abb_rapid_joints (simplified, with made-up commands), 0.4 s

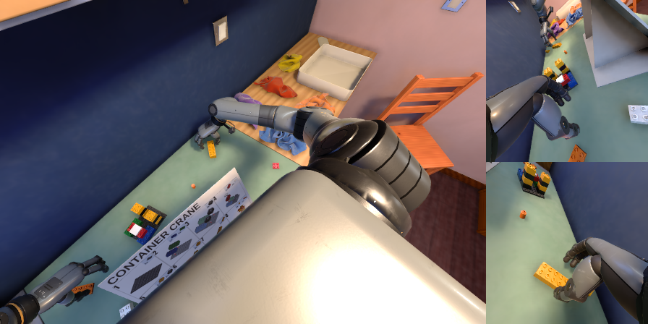R joints 29 47 -41 75 88 -50 -56, 586 -258 54, 2 1 -100, 46 89 2, 56, tips 17 11 124, 27 83 125, 6 83 125, -13 40 66. L joints -12 82 -25 119 97 -35 -55, 373 323 94, 0 0 -100, -44 90 0, 50, tips 17 -13 124, 27 -80 125, 6 -80 124, -13 -40 66. Torso joints 778. Base. Camera 101 -44 737, 38 -34 -86, -66 -75 0
T_ROB_R: MoveAbsJ [28.6,47.3,-40.7,75.3,87.7,-49.9,-55.7], v10, fine, tool0;
T_ROB_R: g_MoveTo 55.6;
T_ROB_R: Set_thumb [16.8,10.5,123.8];
T_ROB_R: Set_index [26.8,82.6,124.7];
T_ROB_R: Set_middle [5.6,82.7,124.7];
T_ROB_R: Set_ring [-13.1,40.1,66.4];
T_ROB_L: MoveAbsJ [-11.8,82.5,-25.4,118.6,97.2,-34.6,-54.9], v10, fine, tool0;
T_ROB_L: g_MoveTo 49.8;
T_ROB_L: Set_thumb [17.0,-13.3,123.5];
T_ROB_L: Set_index [26.5,-79.7,124.6];
T_ROB_L: Set_middle [5.6,-79.6,124.2];
T_ROB_L: Set_ring [-13.1,-40.4,66.3];
Set_torso [778.1];
Set_base [0.0,0.0,0.0];

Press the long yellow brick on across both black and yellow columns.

T_ROB_R: MoveAbsJ [28.3,44.5,-41.0,71.0,87.6,-48.2,-58.4], v80, fine, tool0;
T_ROB_R: g_MoveTo 43.4;
T_ROB_R: Set_thumb [16.8,16.7,123.8];
T_ROB_R: Set_index [26.6,75.2,124.7];
T_ROB_R: Set_middle [5.6,75.4,124.7];
T_ROB_R: Set_ring [-13.4,40.7,65.7];
T_ROB_L: Set_thumb [17.1,-13.4,123.6];
T_ROB_L: Set_index [26.5,-79.8,124.7];
T_ROB_L: Set_middle [5.6,-79.3,124.1];
T_ROB_L: Set_ring [-13.2,-40.4,66.4];
Set_base [0.1,0.0,0.0];
